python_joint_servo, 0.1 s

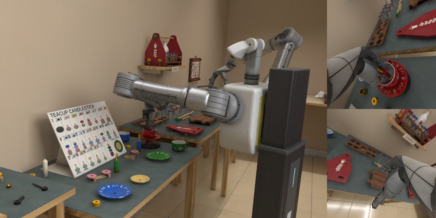R joints 7 145 -31 107 -21 29 155, 502 -486 331, 0 0 -100, 100 0 0, 104, tips 9 -10 133, 25 112 135, 7 113 135, -11 113 131. L joints 90 45 -93 110 55 -48 64, 651 -10 112, 0 1 -100, -80 60 1, 16, tips 16 -34 134, 27 -66 135, 7 -66 135, -11 -44 64. Torso joints 558. Base. Camera -585 1363 570, 63 -76 -19, -76 -65 5
right.servo_j([0.123, 2.524, -0.549, 1.875, -0.371, 0.506, 2.711])
right.gripper.move(0.104)
right.move_thumb(0.009, -0.010, 0.133)
right.move_index(0.025, 0.112, 0.135)
right.move_middle(0.007, 0.113, 0.135)
right.move_ring(-0.011, 0.113, 0.131)
left.servo_j([1.568, 0.778, -1.631, 1.928, 0.964, -0.843, 1.125])
left.gripper.move(0.016)
left.move_thumb(0.016, -0.034, 0.134)
left.move_index(0.027, -0.066, 0.135)
left.move_middle(0.007, -0.066, 0.135)
left.move_ring(-0.011, -0.044, 0.064)
torso.move(0.558)
base.move(0.000, 0.000, 0.000)

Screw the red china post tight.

right.servo_j([0.124, 2.525, -0.549, 1.873, -0.371, 0.508, 2.711])
left.servo_j([1.631, 0.791, -1.684, 1.855, 1.325, -0.596, 0.545])
left.gripper.move(0.001)
left.move_thumb(0.019, -0.064, 0.122)
left.move_index(0.023, -0.051, 0.129)
left.move_middle(0.006, -0.052, 0.128)
left.move_ring(-0.011, -0.045, 0.061)
